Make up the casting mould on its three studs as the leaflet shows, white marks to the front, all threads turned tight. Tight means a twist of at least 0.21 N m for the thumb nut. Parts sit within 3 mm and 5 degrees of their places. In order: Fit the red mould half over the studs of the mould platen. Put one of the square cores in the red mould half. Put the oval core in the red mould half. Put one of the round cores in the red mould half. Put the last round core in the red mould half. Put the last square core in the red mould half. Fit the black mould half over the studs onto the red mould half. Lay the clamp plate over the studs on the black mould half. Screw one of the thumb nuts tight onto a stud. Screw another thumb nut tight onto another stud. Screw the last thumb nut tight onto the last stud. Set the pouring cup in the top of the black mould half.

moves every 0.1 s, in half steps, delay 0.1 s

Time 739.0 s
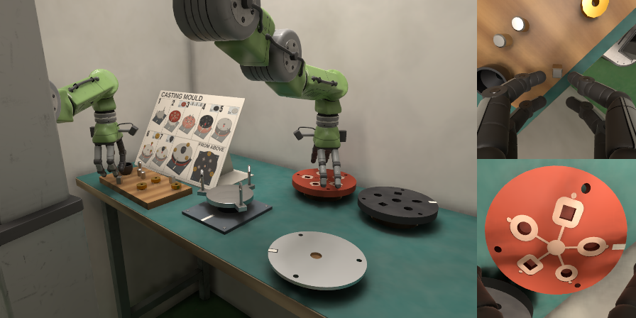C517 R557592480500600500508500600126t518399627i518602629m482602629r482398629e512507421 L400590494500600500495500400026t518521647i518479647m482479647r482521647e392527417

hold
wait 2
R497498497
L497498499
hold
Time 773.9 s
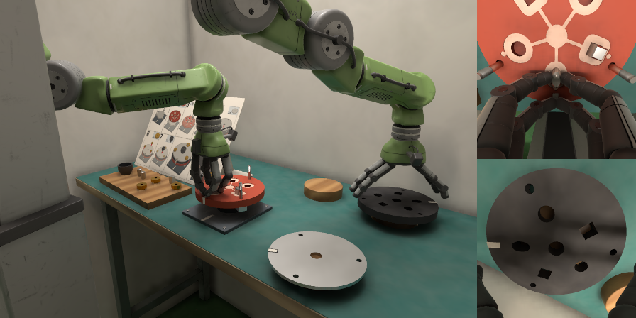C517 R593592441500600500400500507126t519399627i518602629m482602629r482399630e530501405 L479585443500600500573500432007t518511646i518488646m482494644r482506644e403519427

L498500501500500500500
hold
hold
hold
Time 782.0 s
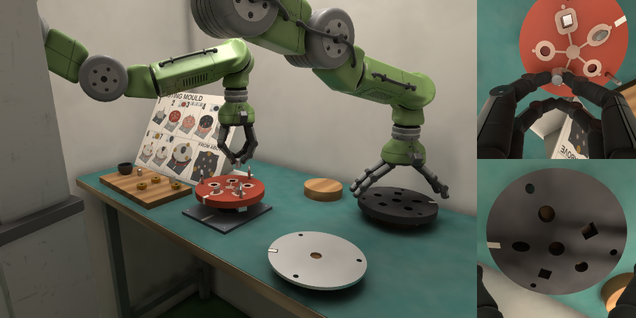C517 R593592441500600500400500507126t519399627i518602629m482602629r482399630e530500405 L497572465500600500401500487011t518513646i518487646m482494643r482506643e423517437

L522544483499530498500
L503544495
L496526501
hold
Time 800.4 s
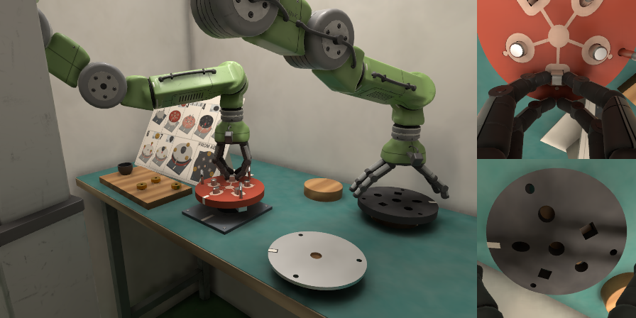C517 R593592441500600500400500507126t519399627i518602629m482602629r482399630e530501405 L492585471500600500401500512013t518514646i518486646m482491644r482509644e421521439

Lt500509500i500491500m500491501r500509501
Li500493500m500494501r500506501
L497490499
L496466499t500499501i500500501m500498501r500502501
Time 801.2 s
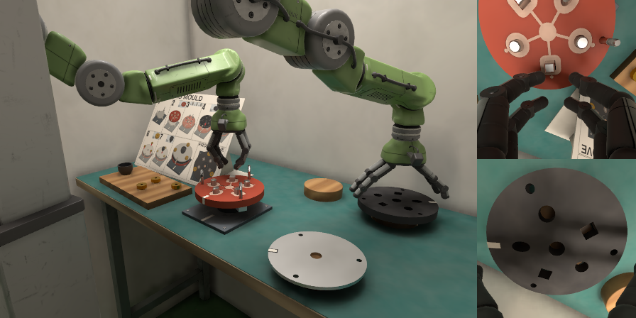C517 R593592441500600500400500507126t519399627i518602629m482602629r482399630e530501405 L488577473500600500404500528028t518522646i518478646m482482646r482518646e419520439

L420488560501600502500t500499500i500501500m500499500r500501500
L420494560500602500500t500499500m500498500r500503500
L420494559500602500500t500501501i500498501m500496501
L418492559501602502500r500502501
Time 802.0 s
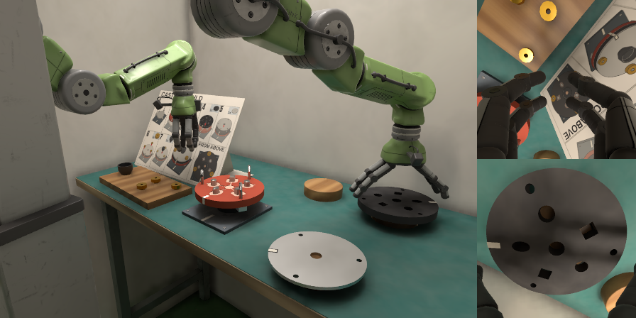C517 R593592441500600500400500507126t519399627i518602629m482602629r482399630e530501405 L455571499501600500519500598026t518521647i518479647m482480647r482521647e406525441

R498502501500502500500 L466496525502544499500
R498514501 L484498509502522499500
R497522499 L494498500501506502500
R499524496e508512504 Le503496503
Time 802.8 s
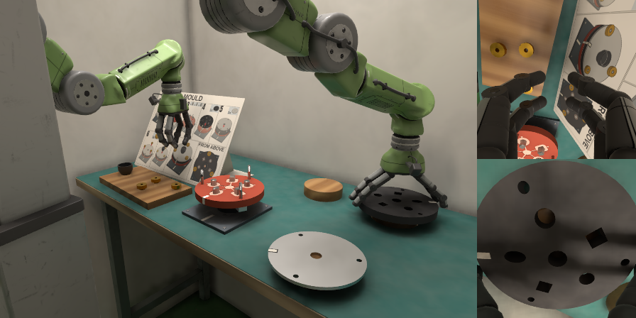C517 R593598441500600500400500508126t519399627i518602629m482602629r482399630e532502406 L447571504500600500552500585026t518521647i518479647m482480647r482521647e404525442

hold
hold
Rt500505504i500495503m500495503r500505503
Ri500494504m500494504r500506504
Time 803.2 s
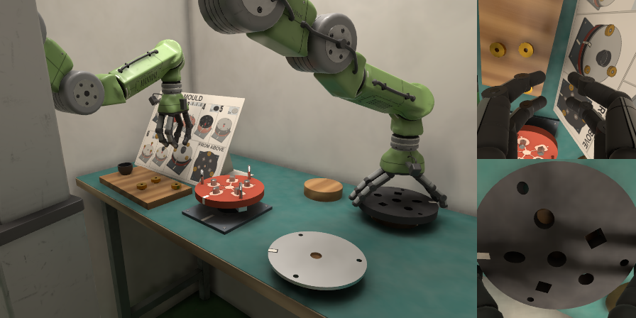C517 R593598441500600500400500508126t519400627i518602629m482602629r482399630e532502406 L447571504500600500552500585026t518521647i518479647m482480647r482521647e404525442

Rt500505504i500494503m500495503r500506503
Rt500505505i500501500m500501500r500499500
Rt500505504m500501499r500499499
Rt500501500i500496502m500497502r500503502
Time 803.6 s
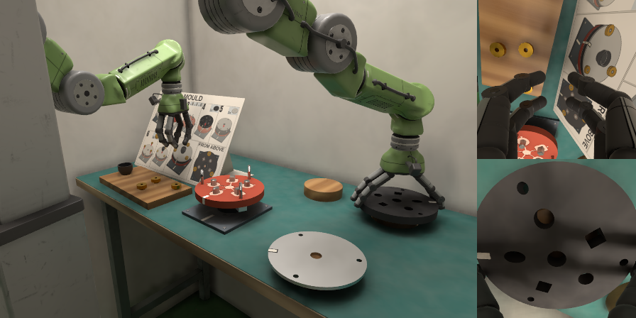C517 R593598441500600500400500508126t519406633i518599631m482599631r482402632e532502406 L447571504500600500552500585026t518521647i518479647m482480647r482521647e404525442

Rt500505502i500486508m500488507r500512507
Rt500510505i500479512m500480511r500520511
Rt500513507i500478512m500479512r500523512
hold
Ri500481510m500483509
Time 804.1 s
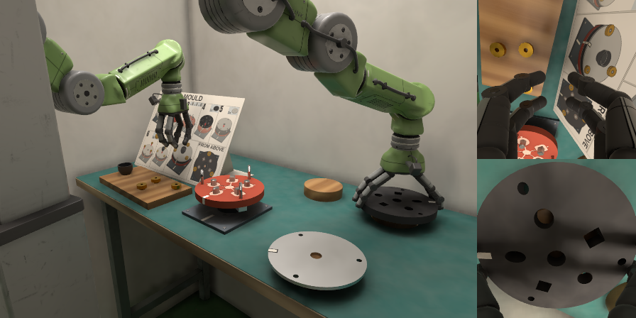C517 R593597441500600500400500508126t519408634i518594634m482593634r482406634e532502406 L447571504500600500552500585026t518521647i518479647m482480647r482521647e404525442

Rr500521511
hold
R494494500e499500503 Le503510503
R492476500500502500500e484506495
R480458502499510498500
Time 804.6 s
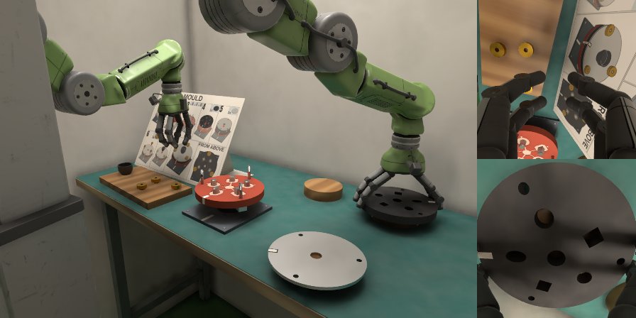C517 R593597441499600500400499508126t519410635i518593635m482592635r482407634e532502406 L447571504500600500552500585026t518521647i518479647m482480647r482521647e404526442

R456452505501526497500 L496498499
R427458508502542499500
R415464510502548499500i500483509m500486508r500521511
R413470510502550499500
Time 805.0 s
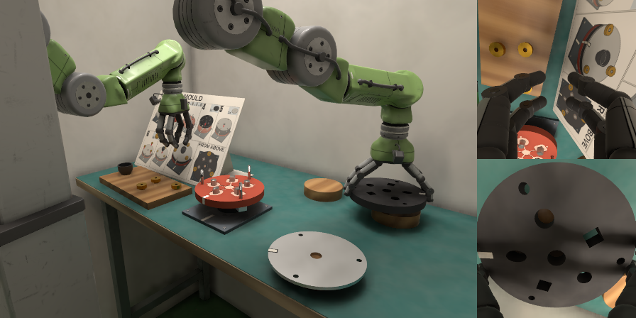C517 R586591442500600500402500522126t519410635i518593635m482592635r482407635e520508401 L448571505499600500552500585026t518521647i518479647m482480647r482521647e404526443

R413478510500550500500
R414478512500552500500
R414478512503552501500
R414478512503550501500
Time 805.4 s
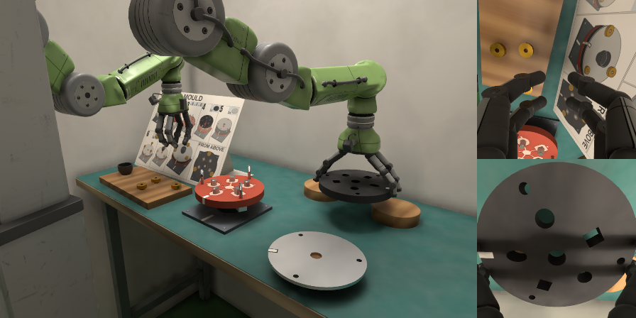C517 R565585444502600501421501561126t519410635i518593635m482593635r482408635e504514396 L447571504500600500552500585026t518521647i518479647m482480647r482521647e404526443

R414476512503550501500
R414476512503550501500
R413478510501550502500
R415478510501552502500
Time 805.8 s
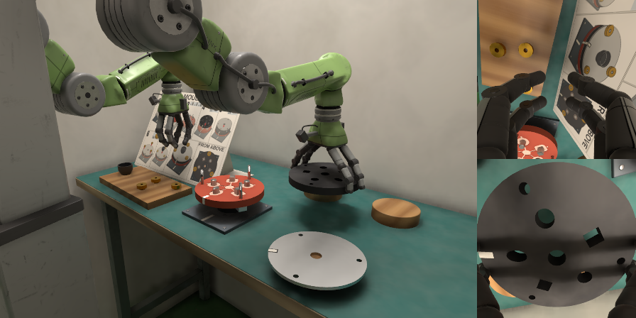C517 R547580447502600502449499586126t519410635i518593635m482593635r482408635e492517390 L447571504500600500552500585026t518521647i518479647m482480647r482521647e404526443

R416478512503552501500
R414480512503550501500
R413482510503550501500
R413482510503550501500
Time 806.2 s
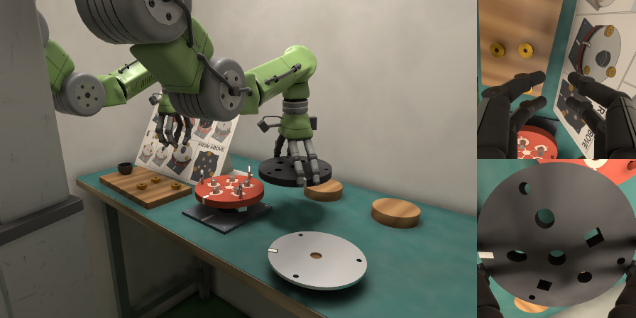C517 R528576449503600502486498599126t519410635i518593635m482593635r482408635e484519384 L447571505500600500552500585026t518521647i518479647m482480647r482521647e405526443

R413486510503550501500
R413488510503550503500
R415490510503550503500
R417494509503548501500t500510505r500522510e491500486
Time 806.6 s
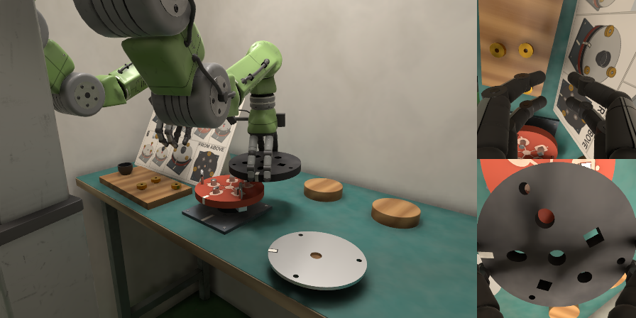C517 R510574452503600503524496597126t519410635i518593635m482593635r482408635e479521379 L447571505500600500552500585026t518521647i518479647m482480647r482521647e405526443

R421494510503546501500
R433496508503540503500
R453502504503528503500
R473506502503516501500
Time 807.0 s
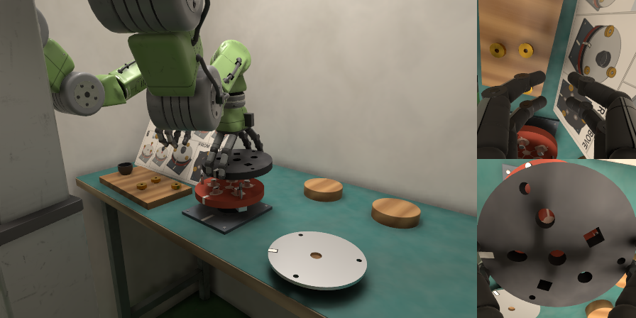C517 R493573454504600503556495583126t519411635i518593634m482593635r482408635e477521377 L447571505500600500552500585026t518521647i518479647m482480647r482521647e404526443

R488502502
hold
hold
hold
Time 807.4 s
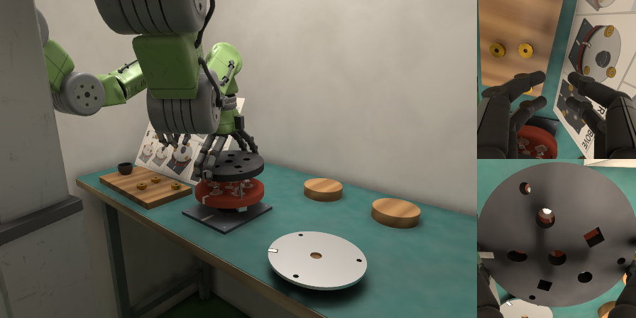C517 R490575455504600504562495578126t519411635i518593634m482593635r482408635e477522376 L447571505500600500552500585026t518521647i518479647m482480647r482521647e404526443

hold
hold
R501498497
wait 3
R495502497499500498500t500509505i500485508m500488507r500520510
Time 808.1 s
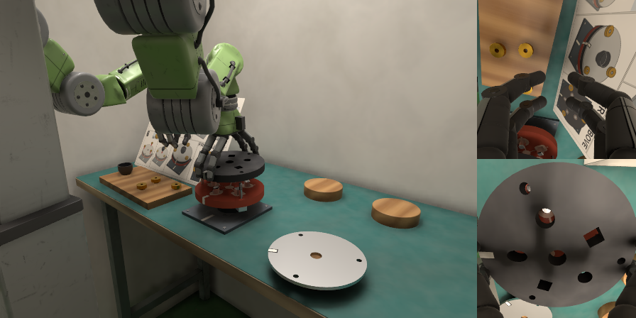C517 R490575455503600504562495579126t519411635i518593634m482593635r482408635e477522376 L447571505500600500552500585026t518521647i518479647m482480647r482521647e404526443

R492508496t500507504i500487507m500490506r500517509
R494510495t500506503i500489506m500492505r500515508
R499508498t500505502i500490506m500493504r500514507
R502504499t500504502i500490506m500493504r500513507
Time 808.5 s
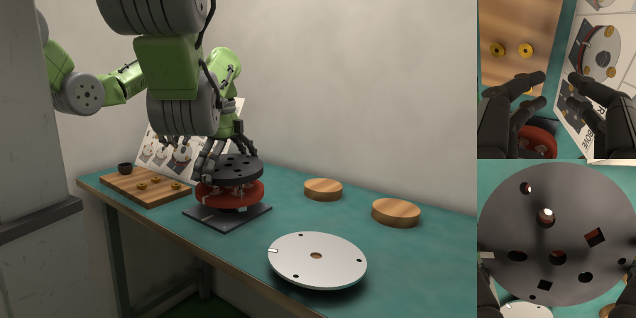C517 R489577454504600504562495579126t519411635i518594634m482594634r482408635e477523376 L447571505500600500552500585026t518521647i518479647m482480647r482521647e404526443

R503500501500502500500i500491505m500493504r500512506
R503500501499502503500t500503502
R503500501495500504500m500494504r500512507
R501500502495500504500r500512507
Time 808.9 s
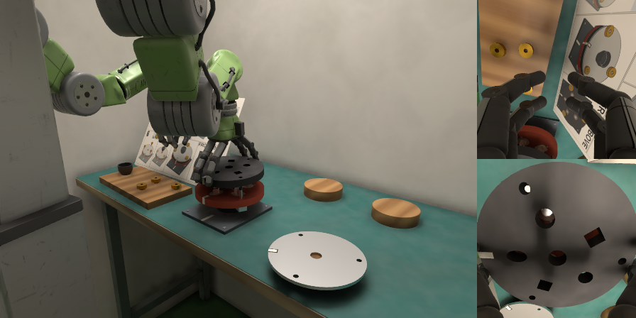C517 R490578455503600502562497578126t519409635i518594633m482595634r482407635e477523377 L447571504500600500552500585026t518521647i518479647m482480647r482521647e404526443

R500502500497500503500
Ri500492505m500495503r500512507
hold
Ri500493505
hold
Rt500506503i500489506m500492505r500515508
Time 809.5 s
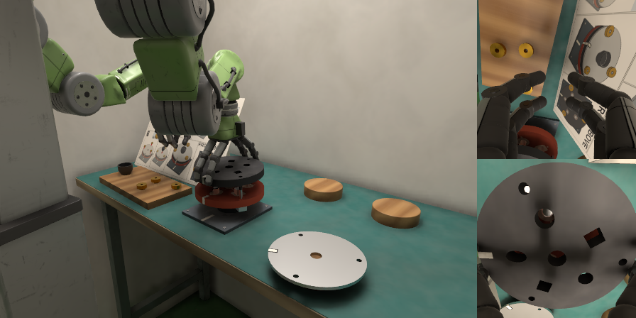C517 R490578455502600501562498578126t519409634i518595633m482595633r482407634e477523378 L447571504500600500552500585026t518521647i518479647m482480647r482521647e405526443

R500494500t500510505i500482510m500485509r500522511
R499488498t500511506i500481511m500484510r500523512
R499480498i500480511r500523511
R497478499
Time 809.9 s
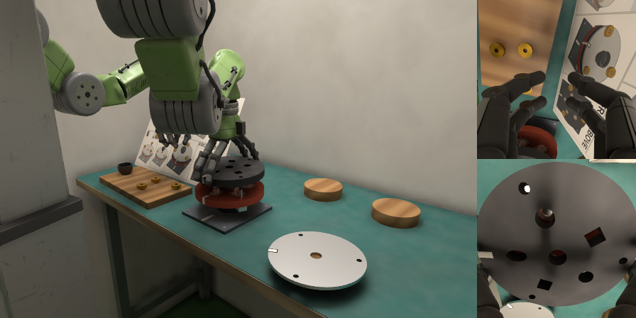C517 R490578455501600500562499578126t519409634i518596633m482595633r482407635e477523378 L447571505500600500552500585026t518521647i518479647m482480647r482521647e405526443

R497482499m500483509
hold
hold
hold
R499500496503500497500t500510505i500481510m500484509r500521510
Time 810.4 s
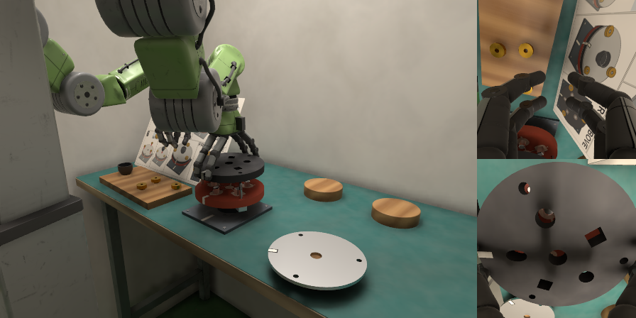C517 R489576455501600500562499578126t519409634i518596632m482596633r482407634e477522379 L447571505500600500552500585026t518521647i518479647m482480647r482521647e404526443

R498504494505500494500t500508504i500484509m500487508r500518509
R496506495t500507504i500485509m500489507r500516509
R499504498t499506503i500487508m500490506r500514508
R500504500502500499500t499505503i500488508m500491506r500513508
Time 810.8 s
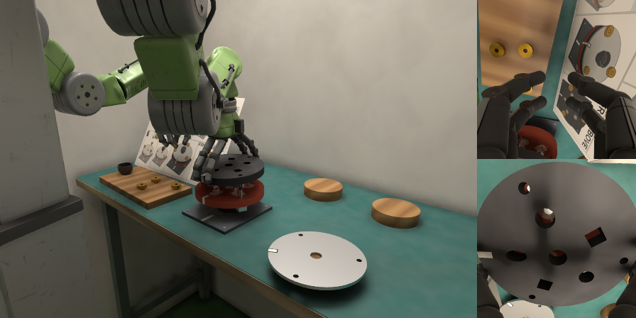C517 R489577454504600502562496578126t519408634i518596632m482596633r482406634e477523377 L447571505500600500552500585026t518521647i518479647m482480647r482521647e404526443

R503502501i500488507m500492505r500513507
R503500501499498503500t500505503i500489507r500512507
R501500502495500506500m500493505
R501500502495500504500t500505503m500494504
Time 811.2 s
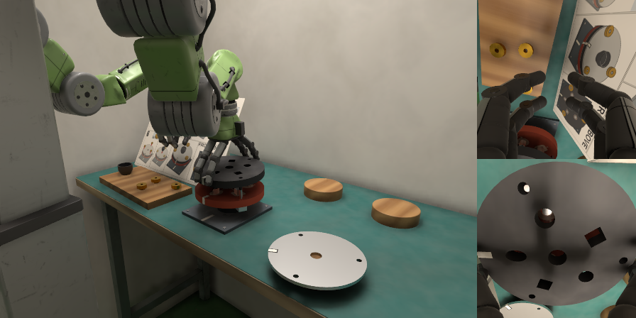C517 R490578455503600502562497578126t519408634i518596633m482596633r482406634e477523377 L447571505500600500552500585026t518521647i518479647m482480647r482521647e404526443

R500500500497500503500i500490506r500512507
hold
hold
Rt499504503
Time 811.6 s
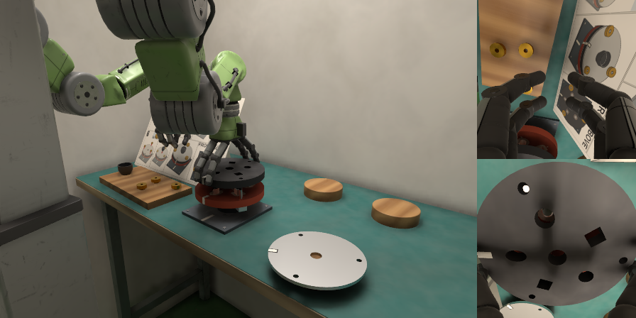C517 R490579455500600499562500578126t519407634i518596632m482596633r482406634e478523379 L447571505500600500552500585026t518521647i518479647m482480647r482521647e405526443

hold
Rt499506503i500488507m500492505r500514508
R499500498499498498500t500511506i500480511m500484509r500522511
R499506498t500512506i500479511m500483509r500523511
R499508498499500498500m500483509
R499508498499500498500m500484509r500524512
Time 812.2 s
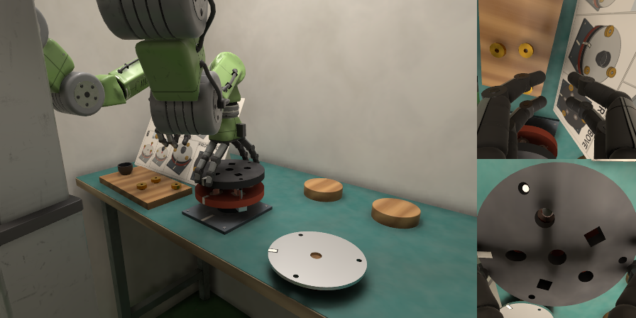C517 R490580455501600499562500578126t519408634i518595633m482595633r482406634e478523379 L447571505500600500552500585026t518521647i518479647m482480647r482521647e404526443

R499510498
R499510498
R499510498
R499514498
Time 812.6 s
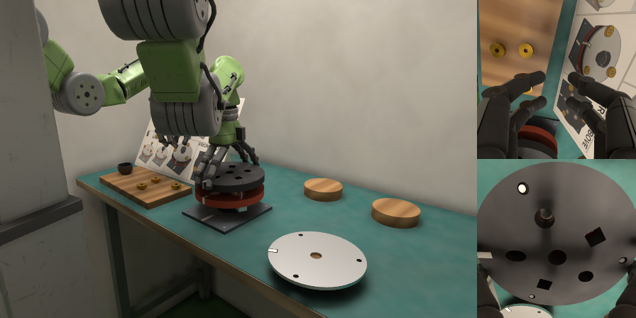C517 R490582455502600499562499578126t519408634i518595633m482595633r482406634e477524379 L447571504500600500552500585026t518521647i518479647m482480647r482521647e404526443

R499520498
R500496500500500500500
R499496498t500513507i500478512m500479512r500522512
hold
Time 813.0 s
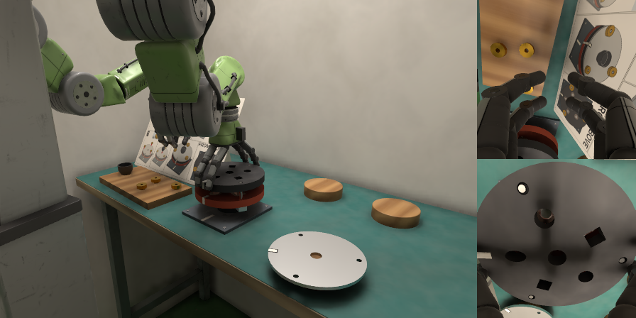C517 R490582455502600499563499578126t519408634i518595633m482595633r482406634e478524379 L447571504500600500552500585026t518521647i518479647m482480647r482521647e405526443

hold
hold
hold
R499500496
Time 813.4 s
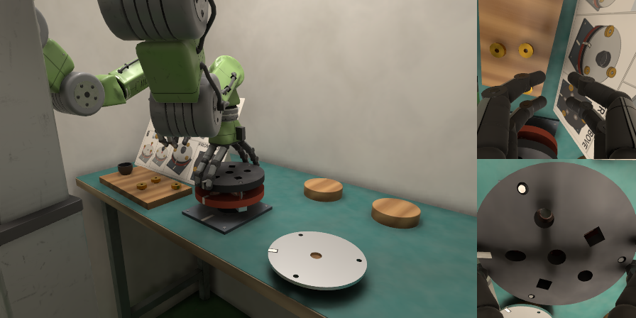C517 R490582455502600500562499578126t519408633i518595634m482594634r482405634e477524379 L447571504500600500552500585026t518521647i518479647m482480647r482521647e405526443

R499506496498498501500
R499510496
R499514496m500480510
R499518496
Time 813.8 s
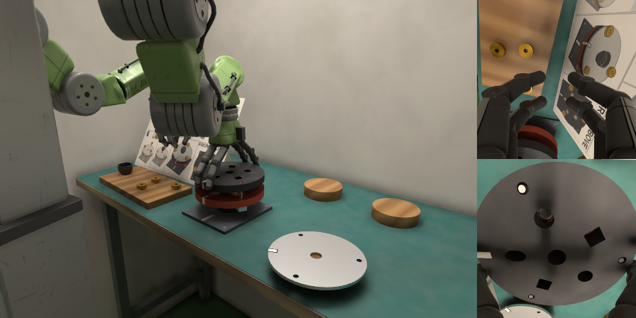C517 R490582455503600499562499578126t519408633i518595633m482594634r482405634e477524379 L447571504500600500552500585026t518521647i518479647m482480647r482521647e405526443

R499524496
R500496500500500500500
R499496496
hold
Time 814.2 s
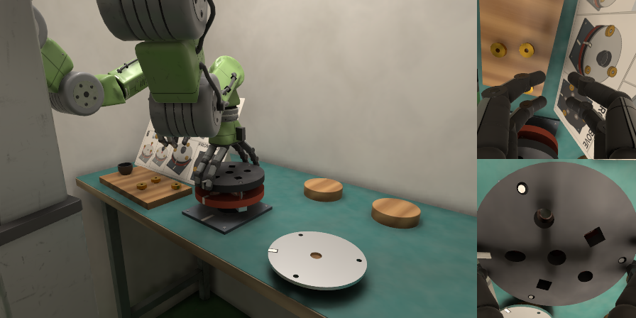C517 R490582455502600499563499578126t519408633i518595633m482594634r482405634e477524379 L447571504500600500552500585026t518521647i518479647m482480647r482521647e405526443

hold
hold
hold
hold
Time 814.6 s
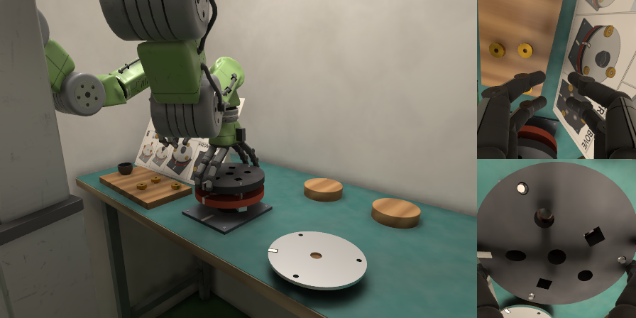C517 R490582455502600499562499578126t519408633i518595634m482594634r482405634e477524379 L447571505500600500552500585026t518521647i518479647m482480647r482521647e404526443

R499500498498498501500
R499506496
R499508496500500500500
R499508496
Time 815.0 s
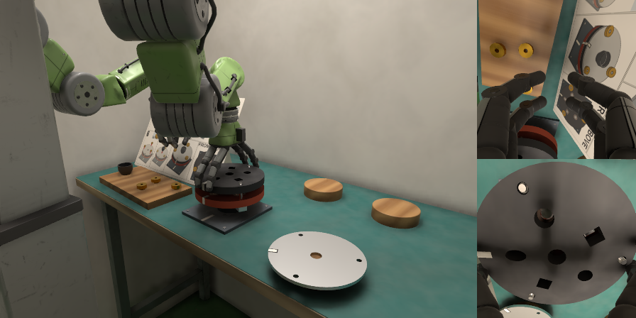C517 R490583455502600499562500579126t519408634i518595633m482594634r482406634e477524379 L447571505500600500552500585026t518521647i518479647m482480647r482521647e404526443

R499508496
R497508497i500477512m500479511r500521511
R499508496
R499508496
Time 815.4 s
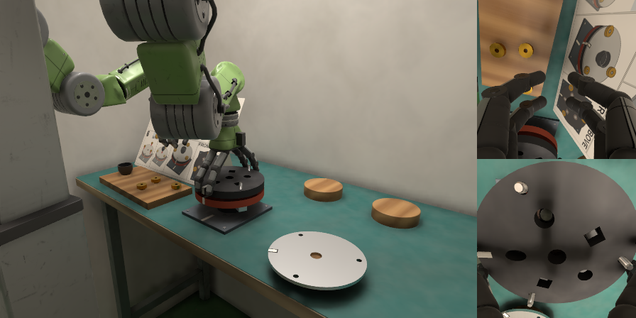C517 R490585454502600499562500578126t519408634i518595633m482594634r482406634e477525379 L447571505500600500552500585026t518521647i518479647m482480647r482521647e404526443

hold
hold
hold
R499498496t499512506r500520510
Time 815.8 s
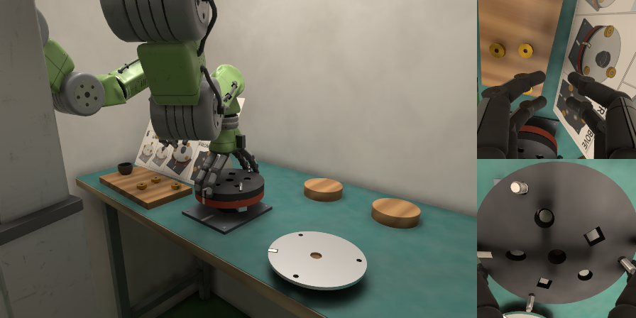C517 R490587454502600499562500578126t519408634i518595633m482594634r482406634e477525379 L447571505500600500552500585026t518521647i518479647m482480647r482521647e404526443

R499500496t499508505i500484509m500486508r500514508
Rt500502502i500496503m500496503r500504503
Rt500499500i500501500m500501500r500499500
Rt500499498i500501499m500501499r500498499
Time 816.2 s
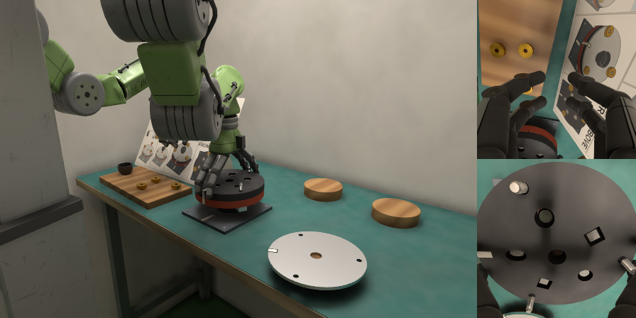C517 R490587454502600499562499578126t519407634i518596633m482595633r482405634e477526378 L447571505500600500552500585026t518521647i518479647m482480647r482521647e404526443

Rt500498497i500502499m500501499r500498498
Rt500497497i500502498m500502498r500497498
Rt500496497i500504497m500504497r500496497
Ri500503498m500504498r500497498
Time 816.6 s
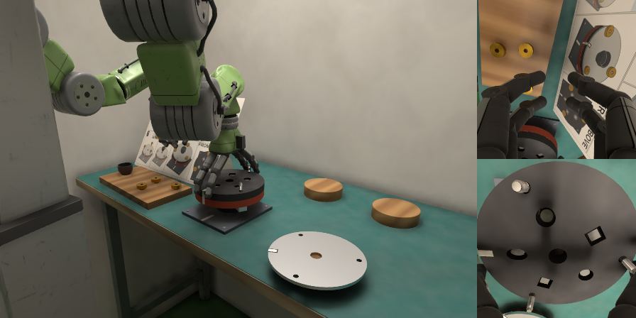C517 R490587454502600499562500578126t519404630i518599631m482597632r482402632e477525378 L447571504500600500552500585026t518521647i518479647m482480647r482521647e404526443

Rt500497498i500503498m500504498r500498498
Rt499497498m500502499r500498499
Rm500501499r500498498
Rt499498499
R499494498
R499468498
R499444498501500502500
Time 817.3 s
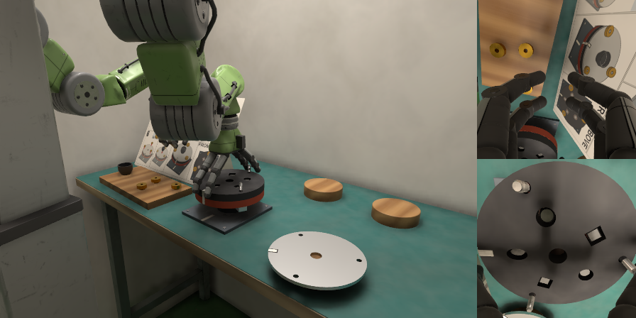C517 R490587454502600499562500579126t518399627i518602629m482602629r482400630e477525378 L447571505500600500552500585026t518521647i518479647m482480647r482521647e405526443

R500436500501500504500
R500444500501500504500i500501499
R499468498
hold
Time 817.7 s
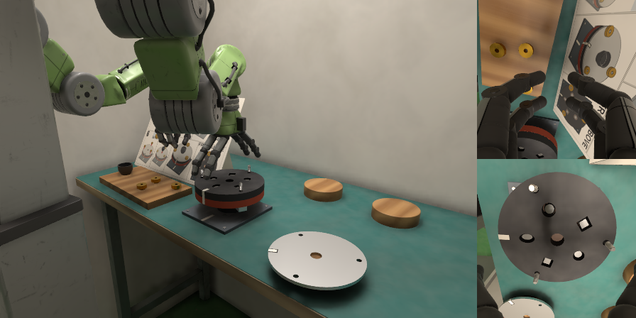C517 R490574454500600500562500579126t518399627i518602629m482602629r482400630e477522379 L447571504500600500552500585026t518521647i518479647m482480647r482521647e404526443

hold
hold
hold
Rt500504504i500496503m500495504r500502502
Rt500513511i500487510m500486510r500511509
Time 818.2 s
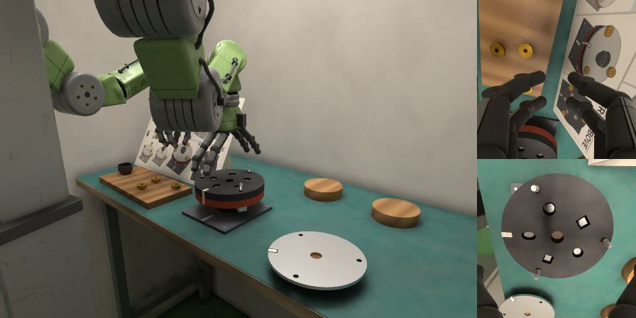C517 R490573454500600500562500579126t518399627i518601629m482602629r482400630e478522379 L447571505500600500552500585026t518521647i518479647m482480647r482521647e405526443

Rt500521516i500478515m500477515r500521514
Rt500522515i500477514m500477514r500523514
Rm500484509
hold
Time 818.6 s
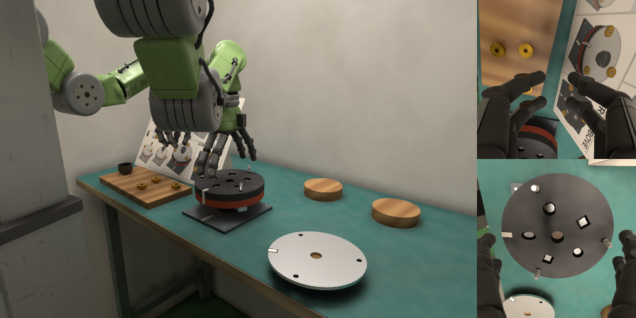C517 R490573454500600500562500579126t518422645i518580644m482580644r482420644e478522379 L447571505500600500552500585026t518521647i518479647m482480647r482521647e404526443

hold
hold
hold
Rr500501500e501510502 Le501498502
Re501522504 Le500496500
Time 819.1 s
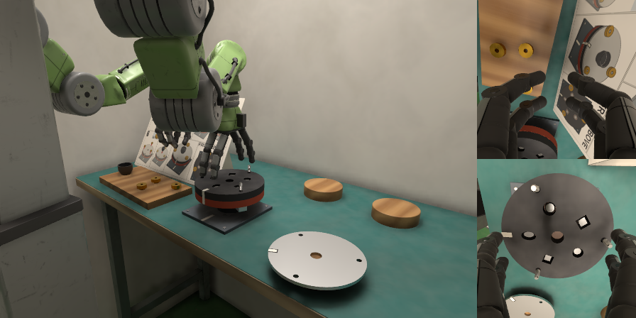C517 R490573454500600500562500579126t518426647i518575646m482574646r482425646e478522379 L447571505500600500552500585026t518521647i518479647m482480647r482521647e404526443

hold
hold
hold
hold
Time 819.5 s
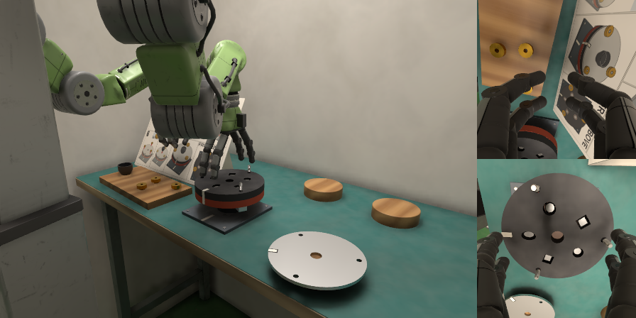C517 R490573454500600500562500579126t518426647i518575646m482574646r482426646e478525379 L447571505500600500552500585026t518521647i518479647m482480647r482521647e404525443

R527498494500486500500t500505499i500495500m500495500r500505500 L507500487500502500500t500504500i500496500m500495500r500504500
R558498486500468500500t500510499i500489500m500489500r500510500 L514500477t500510500i500491500m500490500r500510500
R592498478500452500500t500511500i500488500m500488500r500512500 L519500473500504500500t500511500i500489500m500488500r500512500
R615500473500440500500t500510500i500488500m500489500r500511500 L521500473500504500500
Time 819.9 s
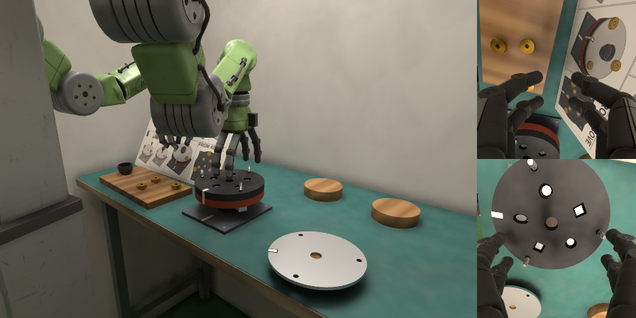C517 R498573453500600500549500587117t518434646i518566647m482566647r482434647e478524379 L449571502500600500553500585038t518528647i518473647m482473647r482527647e404525442

R627504471502432499500t500507500i500488500m500489500r500511500 L527498464500506500500
R631506470501430497500t500506500i500488500m500489500r500512500 L532500456500506500500
R631508470499430496500t500505500i500488500m500489500r500512500 L535500451500506500500
R631510470499430496500t500506500i500488500m500489500r500512500 L535500449500508500500
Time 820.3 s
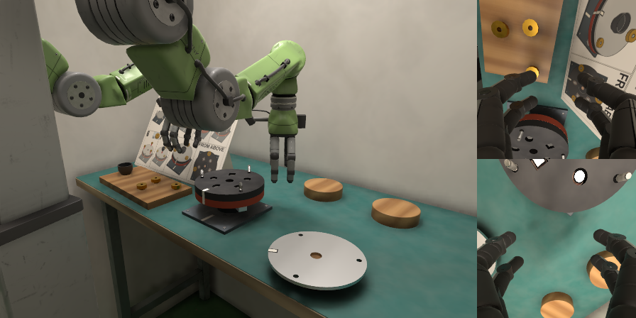C517 R526574446499600500500500600092t518443647i518552647m482552647r482448647e482522382 L455571494499600500557500582049t518533647i518467647m482467647r482533647e405526439

R631512470499430498500t500508500i500488500m500489500r500512500 L535500449499508498500
R627512465499428498500t500509500i500488500m500489500r500512500 L536502449499508498500
R609512441501420497500t500509500i500495500m500489500r500510500 L538502448500508500500
R585512417501414497500t500509500i500495500m500495500r500505500 L538500448498508501500
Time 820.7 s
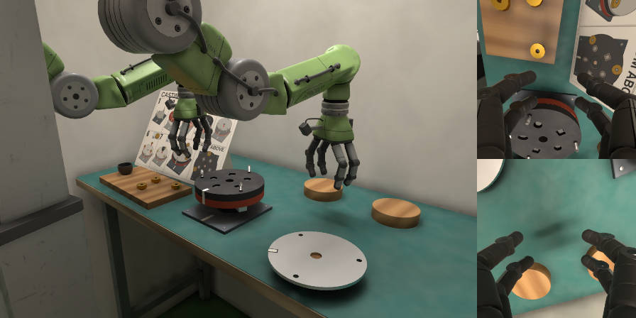C517 R553577439499600500449499586069t518453647i518538647m482539647r482462647e494519389 L464572483500600501562500579050t518533647i518467647m482467647r482533647e405526436

R541510410499426498500t500509500i500496500m500495500r500503500 L536500447497508499500
R504508413499444496500i500499500m500499500r500501500 L534500448499508498500
R486506427499458496500i500492499m500491499r500508499 L534500448499508498500
R482502443499468498500t500502500i500498500m500499500r500501500 L535500449499506498500
